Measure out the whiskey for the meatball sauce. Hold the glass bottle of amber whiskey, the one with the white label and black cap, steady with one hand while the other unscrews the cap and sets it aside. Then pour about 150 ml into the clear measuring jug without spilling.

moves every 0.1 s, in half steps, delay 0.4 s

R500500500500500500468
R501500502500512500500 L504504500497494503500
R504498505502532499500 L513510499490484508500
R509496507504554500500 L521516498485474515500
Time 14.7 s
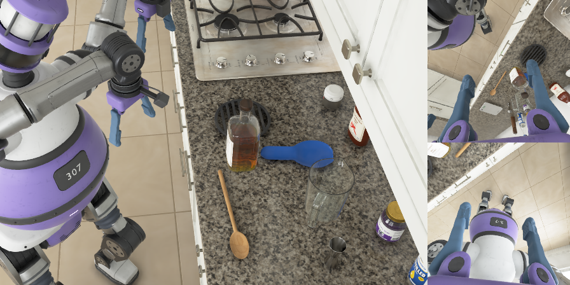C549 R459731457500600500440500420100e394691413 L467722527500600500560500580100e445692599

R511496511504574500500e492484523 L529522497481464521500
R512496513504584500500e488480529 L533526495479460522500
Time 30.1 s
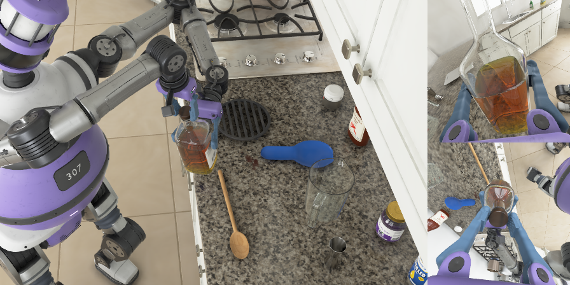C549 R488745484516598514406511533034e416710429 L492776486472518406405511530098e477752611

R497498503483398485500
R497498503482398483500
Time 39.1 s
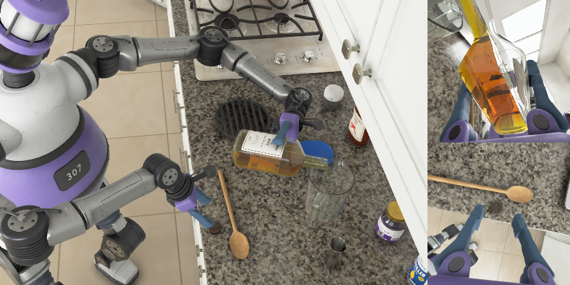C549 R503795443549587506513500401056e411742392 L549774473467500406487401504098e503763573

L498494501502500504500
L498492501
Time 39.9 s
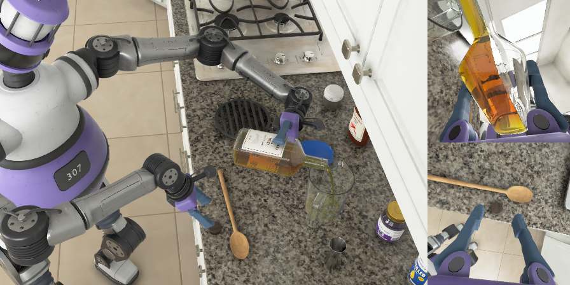C549 R503795443549587506513500401056e411742392 L549774473467500406490401503098e503762573

L498492501502500504500
hold
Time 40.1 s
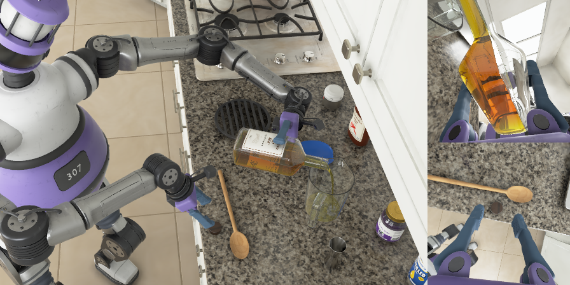C549 R503795443549587506513500401056e411742392 L549774473468500405491400503098e503762573

hold
L497494499500500504500
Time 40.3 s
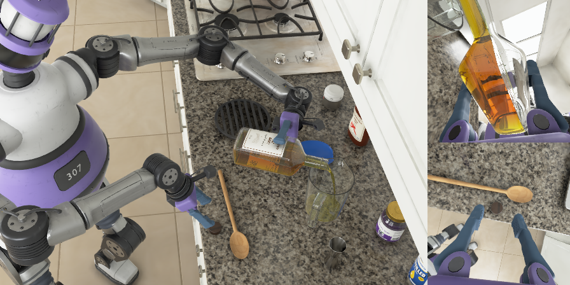C549 R503795443549587506513500401056e411742392 L549773473468500405491400503098e503762573

hold
hold
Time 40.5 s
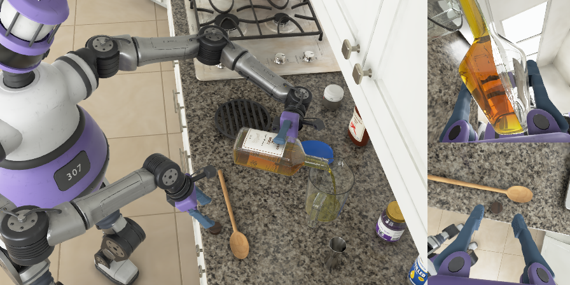C549 R503795443549587506513500401056e411742392 L549773473467500405492400502098e503762573

L498492501
hold
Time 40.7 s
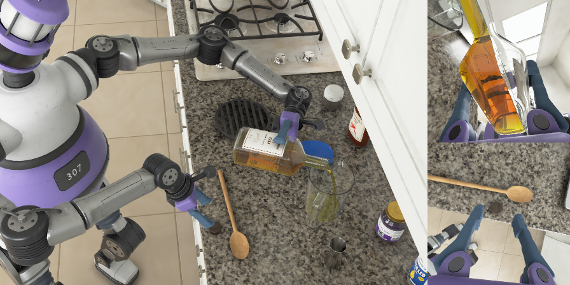C549 R503795443549587506513500401056e411742392 L549773473468500405492400502098e503762573

hold
hold
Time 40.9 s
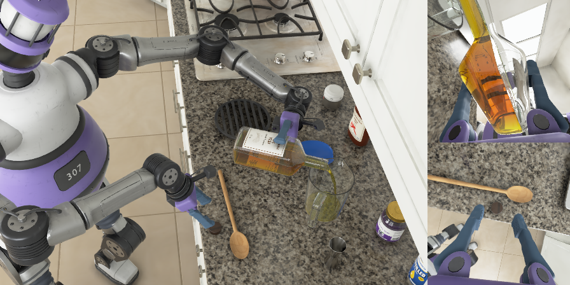C549 R503795443549587506513500401056e411742392 L549773473468500405493400502098e503762573

hold
hold
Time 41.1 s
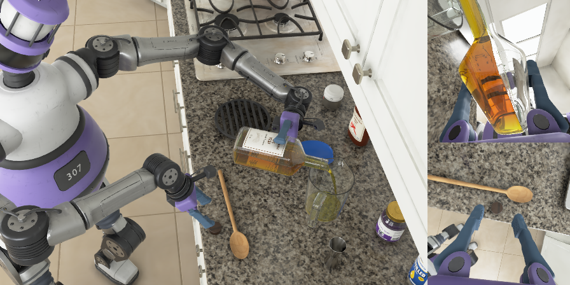C549 R503795443549587506513500401056e411742392 L549773473468500405493400502098e503762573

hold
hold
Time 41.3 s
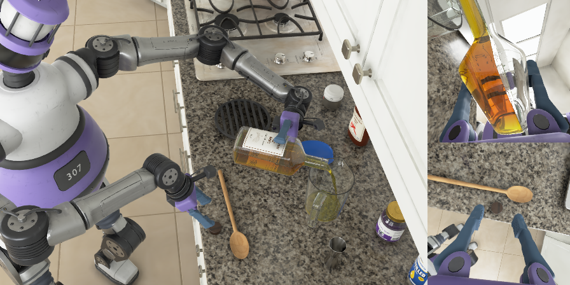C549 R503795443549587506513500401056e411742392 L549773473468500405493400502098e503762573

hold
hold
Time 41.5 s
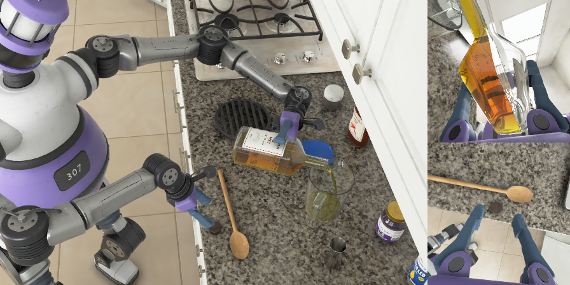C549 R503795443549587506513500401056e411742392 L549773473468500405493400502098e503762573

hold
hold
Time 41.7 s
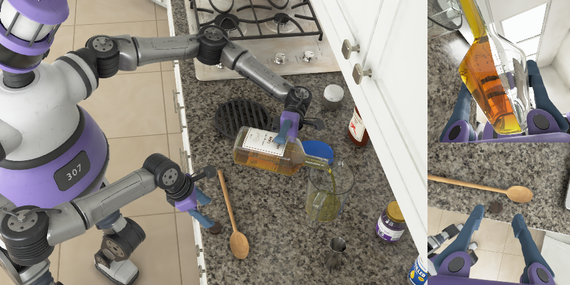C549 R503795443549587506513500401056e411742392 L549773473468500405493400502098e503762573

hold
hold
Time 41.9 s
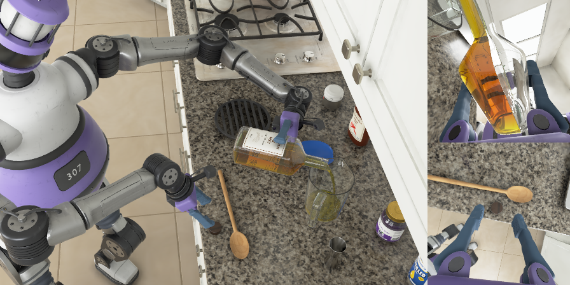C549 R503795443549587506513500401056e411742392 L549773473468500405493400502097e503762573

hold
hold
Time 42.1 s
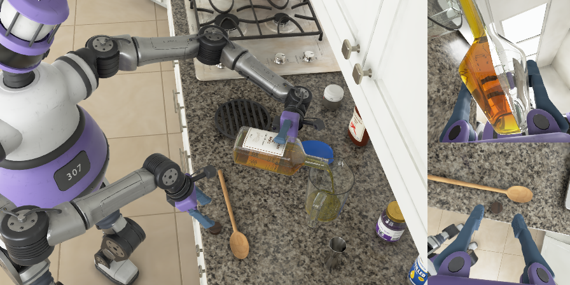C549 R503795443549587506513500401056e411742392 L549773473468500405493400502097e503762573

hold
hold
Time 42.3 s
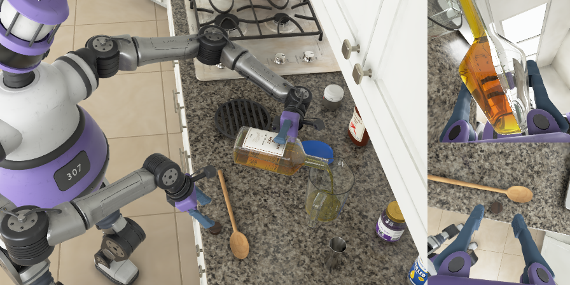C549 R503795443549587506513500401056e411742392 L549773473468500405493400502097e503762573

hold
hold
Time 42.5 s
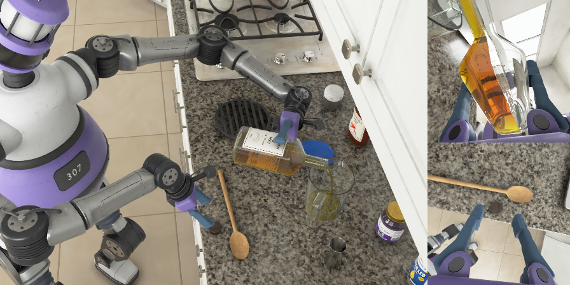C549 R503795443549587506513500401056e411742392 L549773473468500405493400502097e503762573

hold
hold
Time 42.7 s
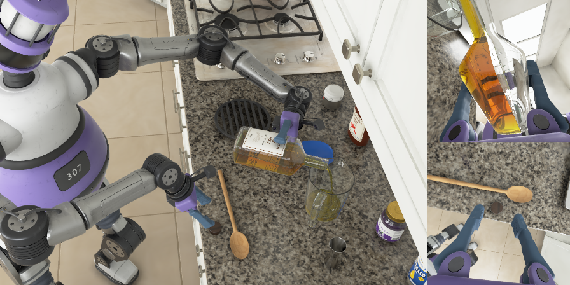C549 R503795443549587506513500401056e411742392 L549773473468500405493400502097e503762573

hold
L498496501500500500500
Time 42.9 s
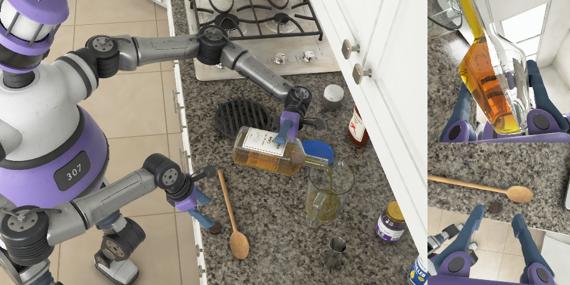C549 R503795443549587506513500401056e411742392 L549773473468500405493400502097e503762573

L500500500497500493500
L500504500494500485500
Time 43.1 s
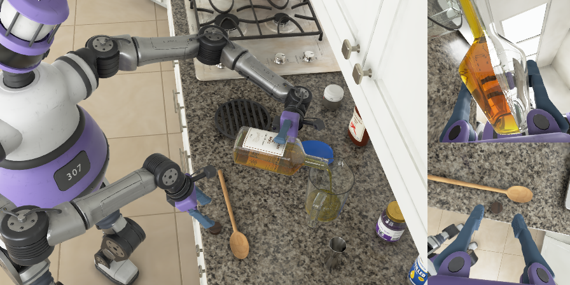C549 R503795443549587506513500401056e411742392 L549773473468500405493400502097e503762573

L500508500493500477500
L500510500490500470500
